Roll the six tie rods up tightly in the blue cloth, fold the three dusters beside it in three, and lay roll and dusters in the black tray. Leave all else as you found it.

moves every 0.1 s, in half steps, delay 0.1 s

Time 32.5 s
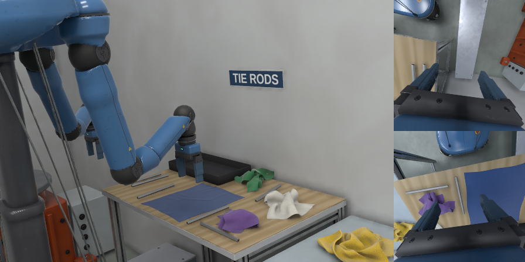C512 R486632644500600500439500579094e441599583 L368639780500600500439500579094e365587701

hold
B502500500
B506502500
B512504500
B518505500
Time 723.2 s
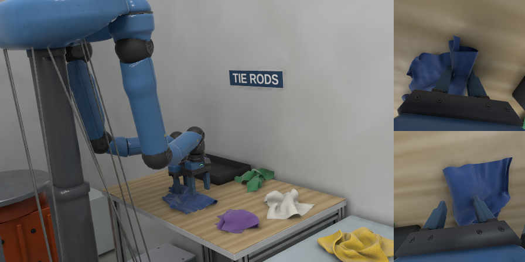C512 R492662691500600500421500439062e461600618 L472671717500600500579500561038e398601691

hold
hold
hold
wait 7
R500506500
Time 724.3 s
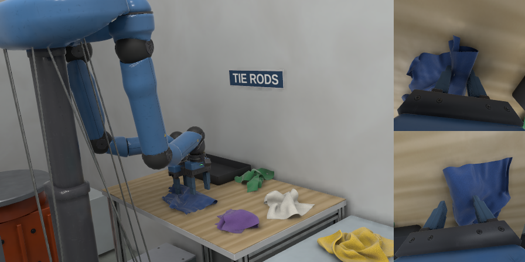C512 R492662691500600500421500439062e461600618 L472671717500600500579500561038e398601691

R500514500500500500497
R500518500
R500518500
R500516500
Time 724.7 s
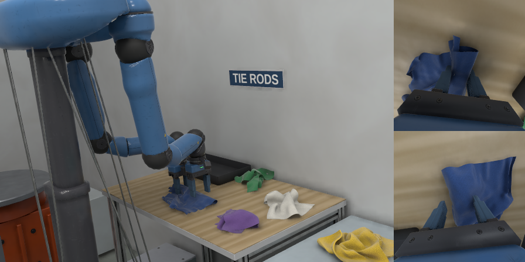C512 R492665691500600500421500439060e461600618 L472671717500600500579500561038e398601691

R500516500
R500516500
R500516500
R500516500
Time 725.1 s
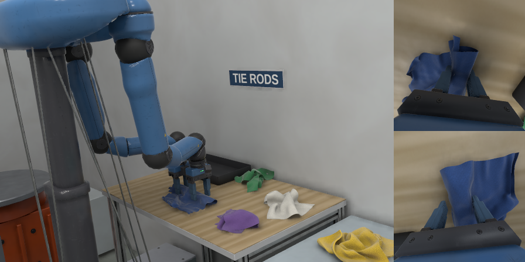C512 R492668691500600500421500439059e461600618 L472671717500600500579500561038e398601691

R499516502
hold
R500502500
hold
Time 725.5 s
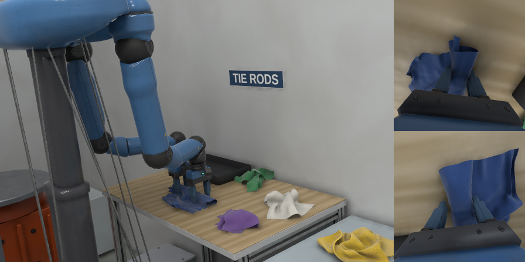C512 R492671692500600500421500439060e462600619 L472671717500600500579500561038e398601691

hold
hold
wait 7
R500500500500500500495
hold
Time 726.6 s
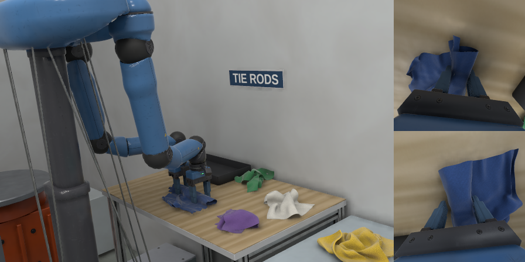C512 R492672691500600500421500439059e462600619 L472671717500600500579500561038e398601691

R502500501
R502500501500500500495
hold
hold
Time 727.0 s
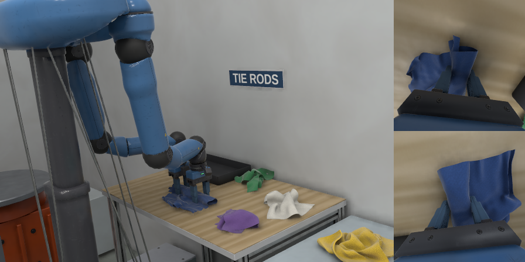C512 R492672691500600500421500439050e462600619 L472671717500600500579500561038e398601691

R502500501500500500495
hold
R500500500500500500496
hold
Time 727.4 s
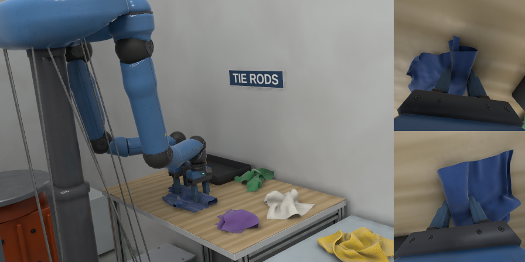C512 R492672691500600500421500439045e462599619 L472671717500600500579500561038e398601691

R500502500
R500502500500500500495
hold
R500502500500500500495
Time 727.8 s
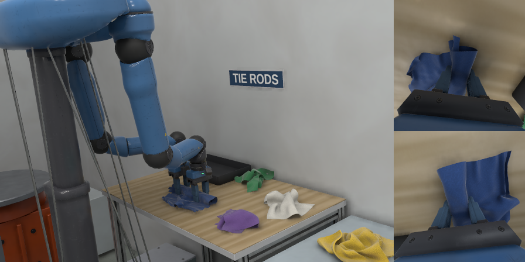C512 R492671692500600500421500439040e462599619 L472671717500600500579500561038e398601691

hold
R500502500500500500495
hold
R500504500500500500505
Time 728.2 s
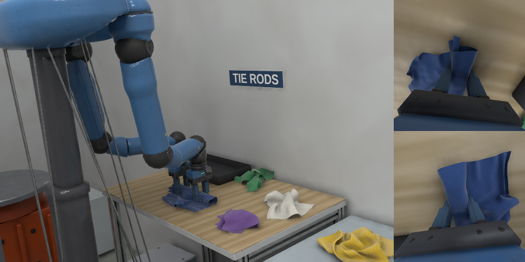C512 R492671692500600500421500439039e462599619 L472671717500600500579500561038e398601691

hold
L500502500500500500505
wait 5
R500502500500500500492 L500500500500502500492
hold
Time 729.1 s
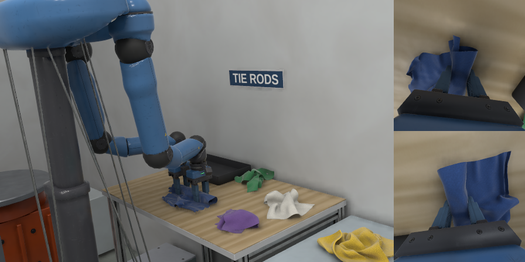C512 R492671692500600500421500439039e462599619 L472671717500600500579500561038e398601691

R500502500 L500500500
R500500500 L500496500
R500498500
R500496500 L500494500
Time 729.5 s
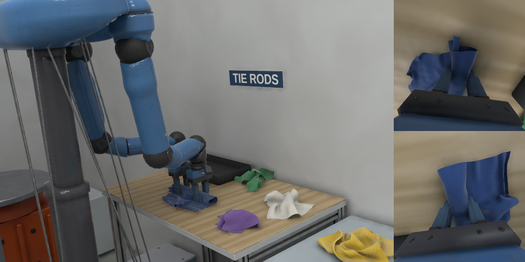C512 R492671692500600500421500439038e462599619 L472671717501600500579500561037e397601691

R500494500 L500492500
R500494500
R500494500 L500494500500500500500
R500494500 L500492500
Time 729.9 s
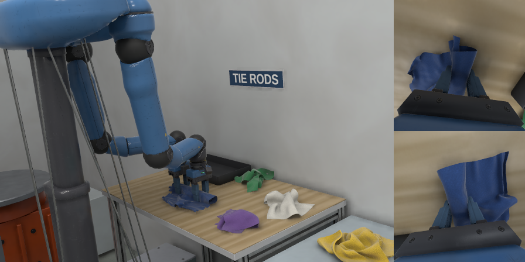C512 R492670692500600500421500439038e462600619 L472670718500600500579500561037e397601691

R500494500
hold
hold
hold
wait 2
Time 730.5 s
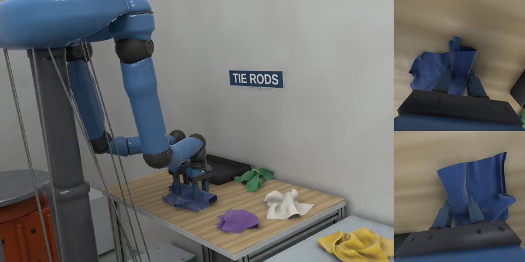C512 R492670692500600500421500439038e462600619 L472670718500600500579500561037e397601691

hold
hold
hold
hold
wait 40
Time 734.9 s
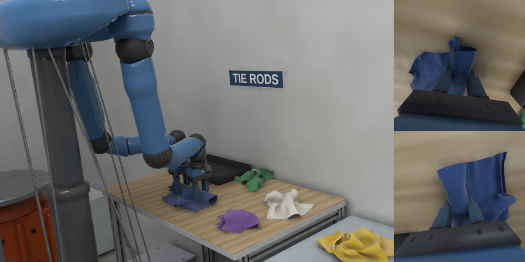C512 R492670692500600500421500439038e462600619 L472670718500600500579500561037e397601691

hold
hold
hold
hold
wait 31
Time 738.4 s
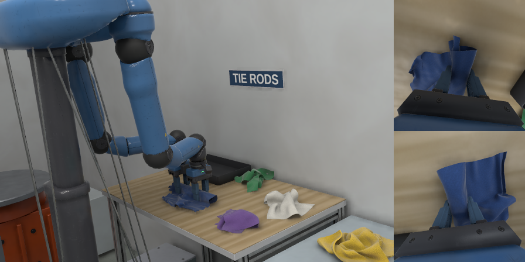C512 R492670692500600500421500439038e462600619 L472670718500600500579500561037e397601691

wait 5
R501496503500500500490 L499494502500500500490
R502494505 L502492505
R499494513 L499494513
R494496519 L494496519
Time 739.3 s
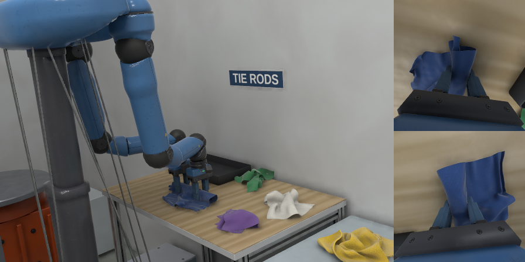C512 R493669692500600500421500439037e462599619 L473669718500600500579500561037e398601691

R488498527 L488498527
R483498534 L483496534
R482500536500500500490 L482498536500500500490
R483500538500500500490 L484500537500500500490
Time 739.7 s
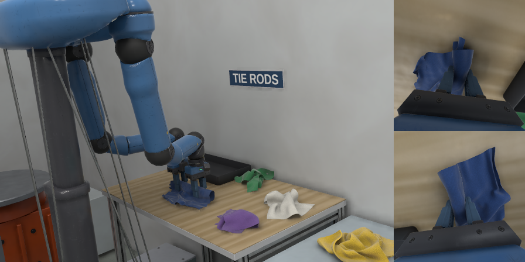C512 R490668698500600500421500439030e463598624 L470668724500600500579500561028e397601692

R483502538500500500490 L482502536500500500490
R483502538502500501490 L483504538501500503490
R485502539502500501490 L483504538501500503490
R484504537500500500490 L483502538499500502490
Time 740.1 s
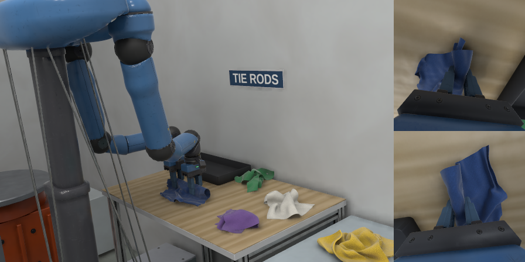C512 R486668706500600500421500439026e464596631 L467668732501600500579499561026e397601693

R483504538 L481504538
R483506538 L483506538
R483506538 L481506538
R483506538 L481508538
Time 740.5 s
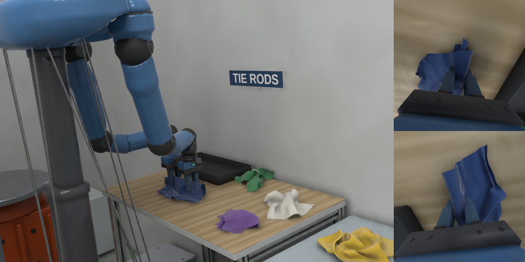C512 R483668714501600500421501439026e464593639 L463667740501600500579500561024e398600694

R483506538499500502490 L483510538
R483510538499500502490 L482512540499500502490
R482510540499500502490 L482508540500500500491
R480510539499500502490 L483506538502502501491
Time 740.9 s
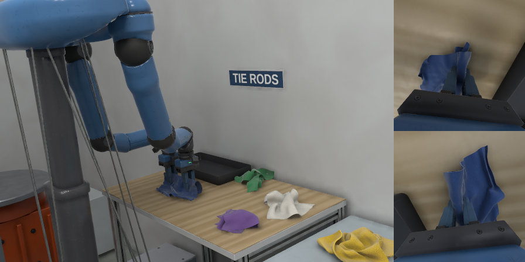C512 R479667722500600500421500439020e464589647 L459668748500600499579500561018e399600697

R481510538500500500490 L483506538502502501491
R483508538502500501490 L483504538
R483510538 L483504538
R483510538 L483506538
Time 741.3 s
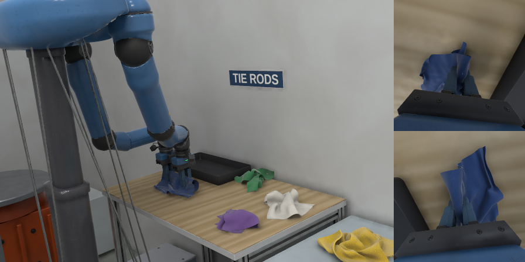C512 R475667731501600501421501439019e463584656 L455667756500600500579500561017e400600700

R484510537 L486506537
R486510531 L486506531
R490510517 L492506518
hold
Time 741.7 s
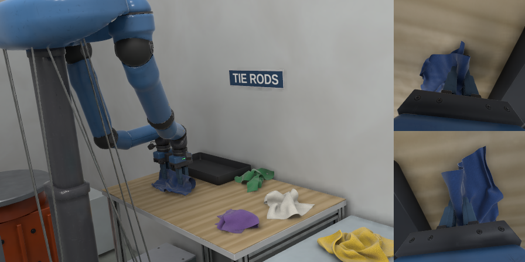C512 R472667738500600500421500439019e463575666 L452667764500600500579500561016e401599703

hold
hold
hold
hold
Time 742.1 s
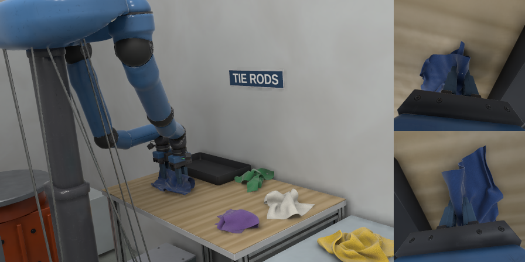C512 R472667739500600501421501439019e463574668 L452667765500600500579500561016e401599703

hold
hold
hold
hold
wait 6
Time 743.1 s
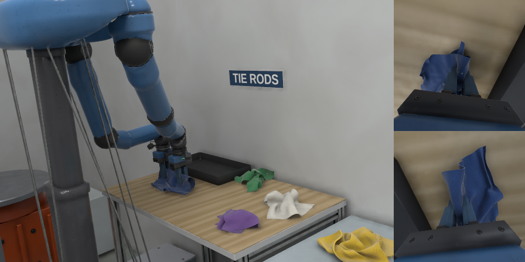C512 R472667739500600501421501439019e463574668 L452667765500600500580500561016e401599703

hold
hold
hold
hold
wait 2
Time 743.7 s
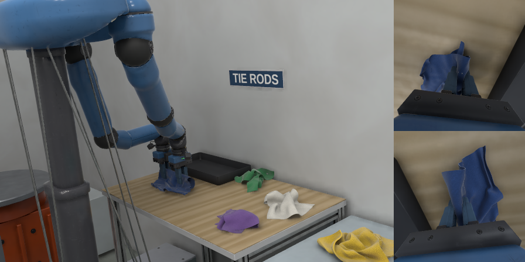C512 R471667739500600500421501439019e463574668 L451667765500600501580500561016e401599703

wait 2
R501508498499500502504 L500504500498498499504
R501506498 L500502500
R501504498 L500500500
R501502498500502500500 L502498501500500500500
